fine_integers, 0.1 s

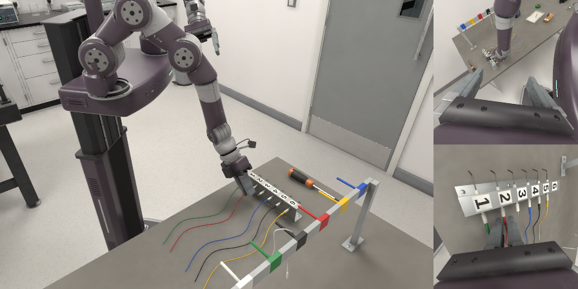R 485 -172 45, 50 -23 -83, 66 -52 54, 13. L 268 98 406, 31 -70 -64, -94 -15 -30, 94. Base. Camera 556 -948 752, -19 81 -56, 98 22 -1
48451,-17168,4450,23463,11999,4899,1332,26770,9796,40625,18507,-18152,11306,9400,0,0,0

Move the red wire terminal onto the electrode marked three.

48414,-17158,4483,23469,12004,4877,32,26754,9806,40629,18504,-18155,11308,9400,-11,-7,-2
